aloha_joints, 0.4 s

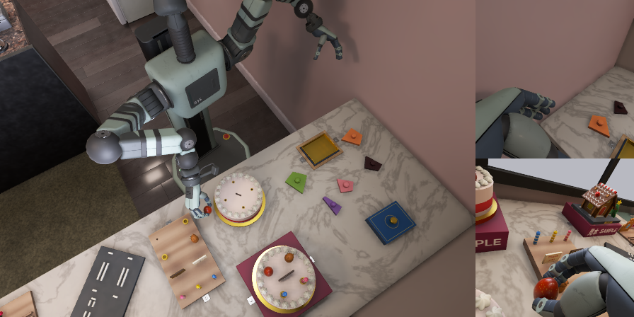R joints 135 42 53 133 83 20 65, 474 -263 147, 39 22 -90, 48 -88 -1, 21, tips 13 22 104, 20 55 105, 5 57 105, -9 35 47. L joints 160 6 -92 133 -73 -7 24, 336 448 265, 59 -48 -66, -52 -84 15, 81, tips 13 10 103, 18 -89 104, 3 -89 105, -11 -90 102. Torso joints 676. Base. Camera 799 -333 1133, -37 25 -90, 64 77 -5
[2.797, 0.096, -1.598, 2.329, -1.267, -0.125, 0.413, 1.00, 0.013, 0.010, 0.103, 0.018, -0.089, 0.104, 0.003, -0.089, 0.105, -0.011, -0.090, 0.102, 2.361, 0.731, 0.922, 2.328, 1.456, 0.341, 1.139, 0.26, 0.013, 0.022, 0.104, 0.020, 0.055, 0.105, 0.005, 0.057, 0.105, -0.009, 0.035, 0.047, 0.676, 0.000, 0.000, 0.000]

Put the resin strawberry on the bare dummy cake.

[2.799, 0.095, -1.600, 2.327, -1.267, -0.130, 0.416, 1.00, 0.013, 0.010, 0.103, 0.018, -0.089, 0.104, 0.003, -0.089, 0.105, -0.011, -0.090, 0.102, 2.481, 0.129, 0.883, 2.256, 1.333, -0.064, 1.707, 0.08, 0.015, 0.045, 0.096, 0.018, 0.043, 0.101, 0.005, 0.045, 0.100, -0.009, 0.035, 0.047, 0.675, 0.000, 0.000, 0.000]
